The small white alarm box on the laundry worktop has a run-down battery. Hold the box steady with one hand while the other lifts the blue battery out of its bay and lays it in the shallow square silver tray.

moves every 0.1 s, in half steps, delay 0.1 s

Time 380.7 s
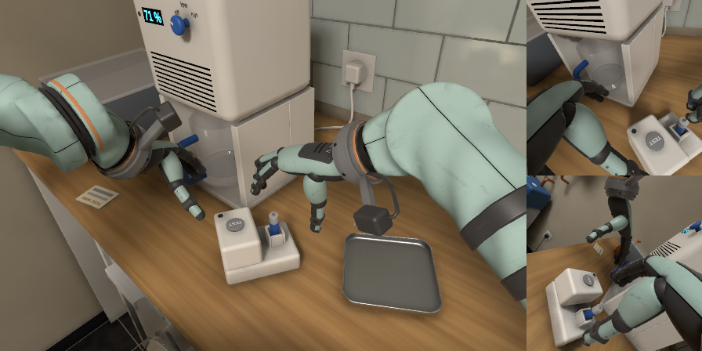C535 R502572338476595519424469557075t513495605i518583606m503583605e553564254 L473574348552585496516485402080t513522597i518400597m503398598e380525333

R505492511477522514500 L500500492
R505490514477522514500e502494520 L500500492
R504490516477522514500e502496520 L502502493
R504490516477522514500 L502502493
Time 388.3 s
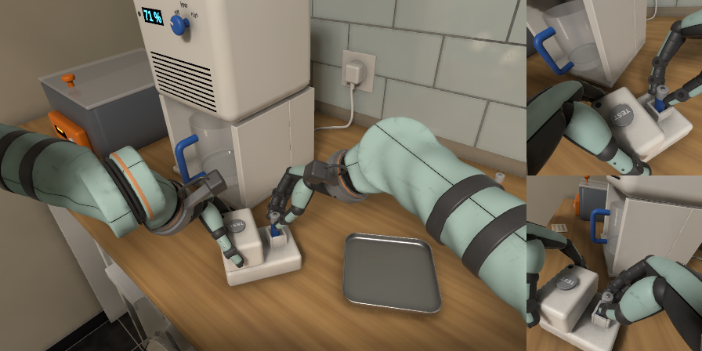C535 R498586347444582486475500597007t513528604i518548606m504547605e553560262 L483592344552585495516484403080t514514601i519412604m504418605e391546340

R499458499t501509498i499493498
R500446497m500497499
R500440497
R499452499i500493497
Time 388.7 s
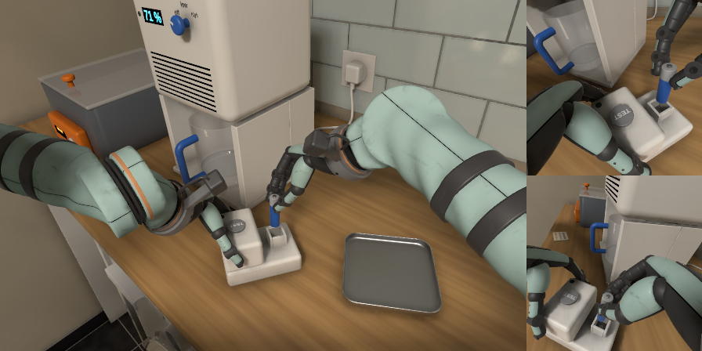C535 R499576347445582486475500597007t512527605i517548606m504547605e553559263 L483592344552585495516484403080t514514601i519412605m504418606e391546339

R499466499
R499480499
hold
hold
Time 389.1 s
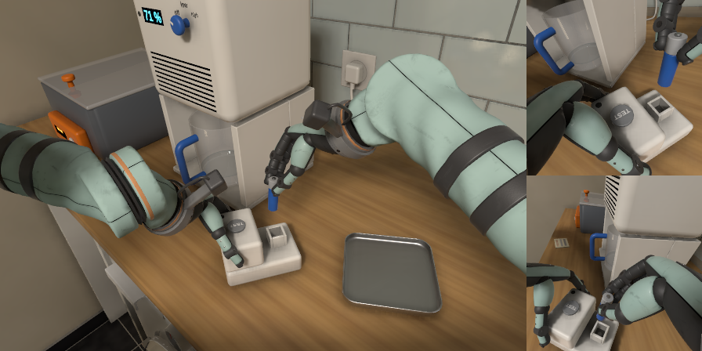C535 R499570347444582486475500597007t512527605i518548606m504547605e553558265 L483592344552585495516484403080t514514601i519412605m504418606e391546339

R510488496501502496500
R523476492503502489500
R540468487505500479500
R555464486505500470500
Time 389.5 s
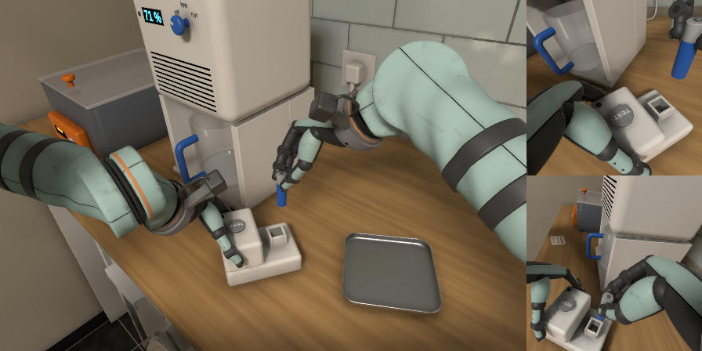C535 R504567346452587488476500597007t512527605i518548606m504547605e553558264 L483592344552585495516484403080t514514601i519412605m504418606e391546339

R561472483506500466500e497490494
R561488480506498463500t502511497 Lt496491502i499512503m500508500
R558510480508498462500t503512496i499492497m500496498
R557530481509498463500t503513496
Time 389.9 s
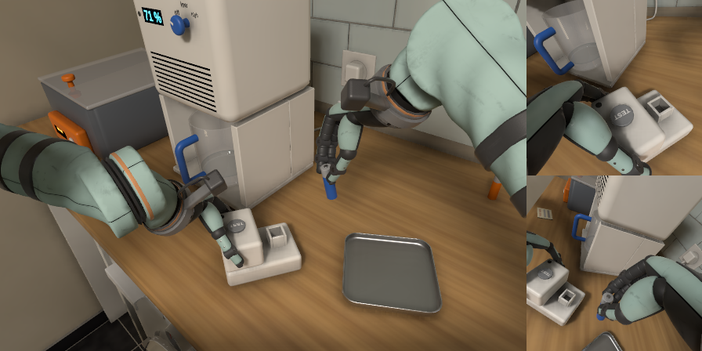C535 R519565342477597493476501597007t513527605i518548606m504547605e553558261 L483592344552585495516484403080t514514601i519412605m504418606e391546340

R553546480509498463500t502512496
R551558478509498463500
R546562478511498465500
R541560480509498469500
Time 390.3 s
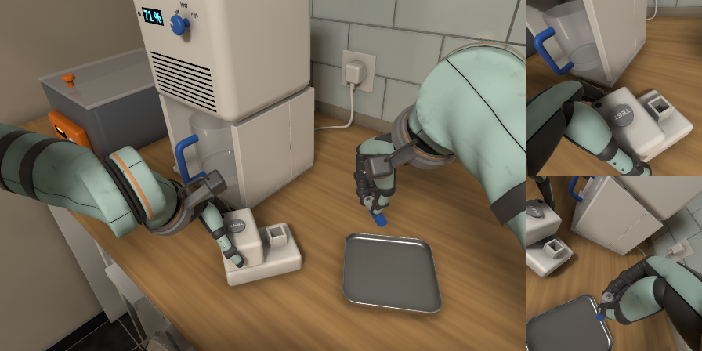C535 R530576339501600500475501597007t513528605i518548606m504547605e553564255 L483592344552585495516484403080t514514601i519412605m504418606e391546340

R531544484508498476500
R519526488505498485500
R507512493502500493500t501510497
R501502499500500497500t501509498i500493498m500497499
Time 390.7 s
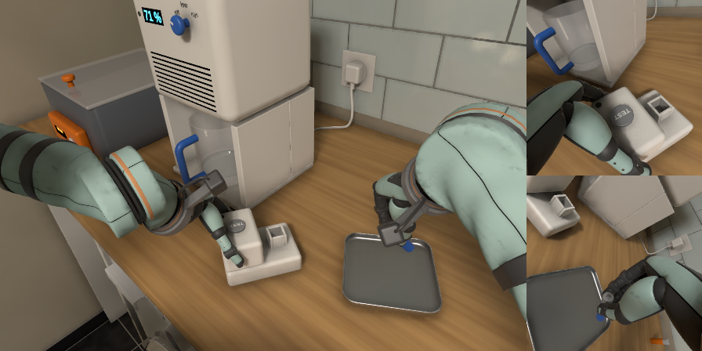C535 R537585336516599505474500596007t513528605i518548606m504546605e552572247 L483592344552585495516484403080t514514601i519412605m504418606e391546340

hold
hold
R497508497
R494520497
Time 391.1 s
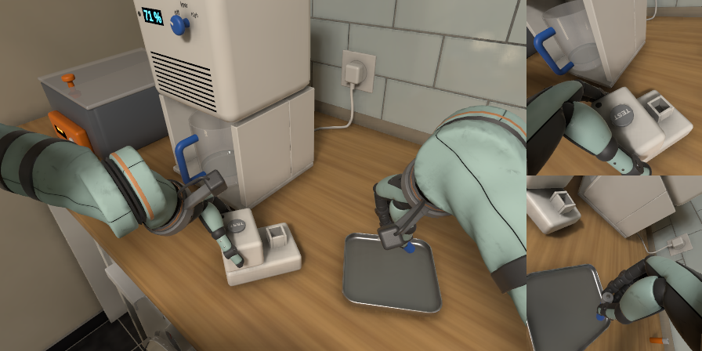C535 R537586336517598505473500596007t513527605i518548606m503547606e552572247 L483592344552585495516484403080t514514601i519412605m504418606e391546340

R494528497
R494532497
R492526494
R489518494
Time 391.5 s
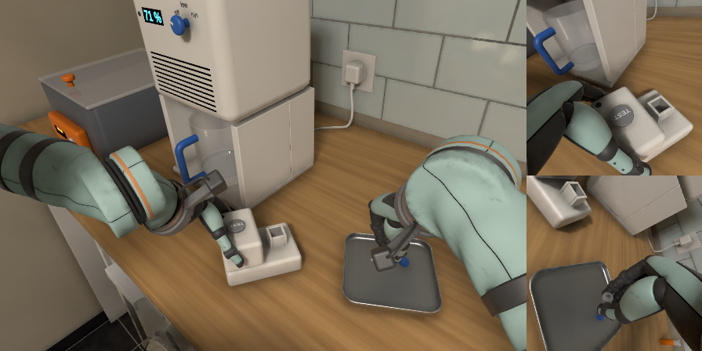C535 R536593336517598505473500596007t513527605i518548606m503547606e551575245 L483592344552585495516484403080t514514601i519412605m504418606e391546340

R487516496
R489516497
R492518497
R494518497
